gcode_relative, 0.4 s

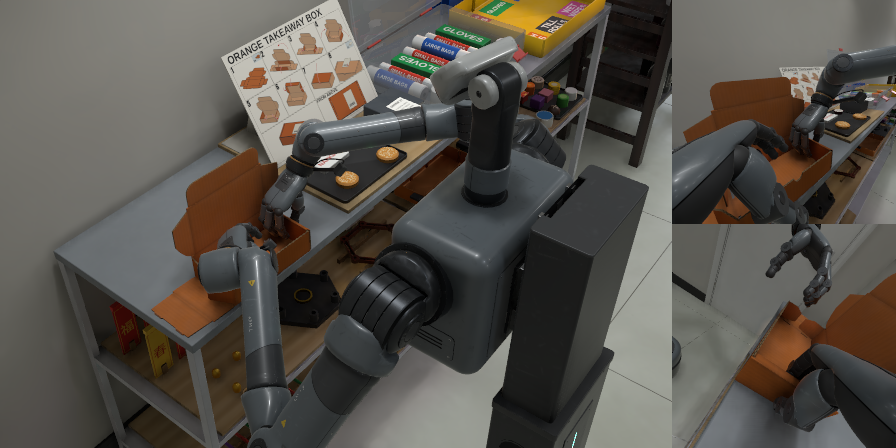R 585 -128 823, 0 0 -100, 15 99 -1, 3, tips 17 39 121, 24 58 124, 6 61 123, -14 63 120. L 504 35 912, -7 -60 -79, -90 39 -21, 74, tips 17 -1 123, 28 -92 125, 6 -92 125, -17 -93 121. Base. Camera -380 865 2002, 49 -59 -65, -78 -62 -2

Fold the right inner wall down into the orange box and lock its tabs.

T1 G91 G1 X0.0 Y0.0 Z0.0 A0.0 B0.0 C0.0 S0.0
T2 G91 G1 X-19.7 Y-106.6 Z-12.5 A11.8 B-12.9 C0.2 S74.5
